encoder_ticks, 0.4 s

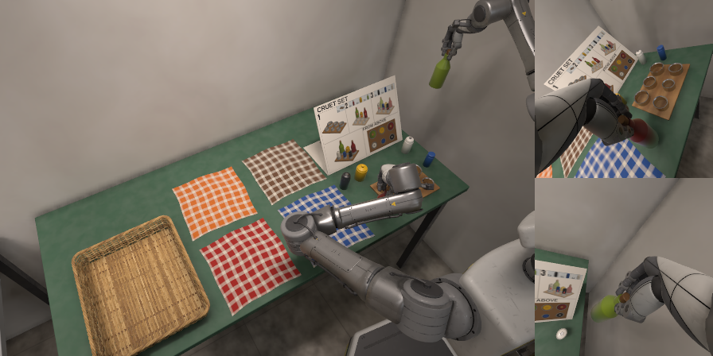R joints 95 51 -44 34 -124 87 -162, 822 -394 442, -3 1 -100, 93 -36 -4, 13, tips 16 34 134, 26 62 135, 6 63 135, -11 58 131. L joints 61 34 -61 134 40 -97 72, 519 -20 171, 0 0 -100, -90 44 0, 13, tips 15 -31 134, 25 -60 136, 6 -59 135, -11 -53 131. Torso joints 689. Base. Camera -28 629 1165, 59 -21 -78, -36 -93 -1
3134,2634,1549,2431,635,3039,207,13,16,34,134,26,62,135,6,63,135,-11,58,131,2747,2430,1356,3570,2500,948,2864,13,15,-31,134,25,-60,136,6,-59,135,-11,-53,131,689,0,0,2048

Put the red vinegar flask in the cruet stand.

3135,2634,1549,2430,635,3040,207,1,11,53,128,23,51,131,6,55,131,-11,58,131,2808,2382,1380,3501,2552,952,2837,0,17,-53,127,22,-44,130,6,-53,133,-11,-53,131,689,0,0,2048
